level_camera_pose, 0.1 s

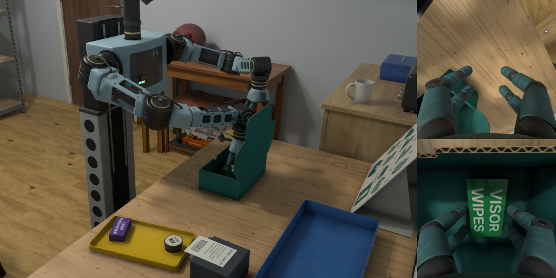R 134 773 1412, 0 100 0, 48 0 88, 60, tips 19 -38 131, 19 39 131, -19 38 131, -19 -38 131. L 211 647 1607, 1 100 0, 93 -1 36, 44, tips 19 30 131, 19 -30 132, -19 -30 131, -19 30 131. Base. Camera 798, 1 42 91, 100 -3 0
R534693603500600500548500588060t500500500i500500500m500500500r500500500 L553662652501600500593499536044t500500500i500500500m500500500r500500500 B500500500

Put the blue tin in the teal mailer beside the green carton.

R533693603500600500548500588062t500499500m500502500r500499500
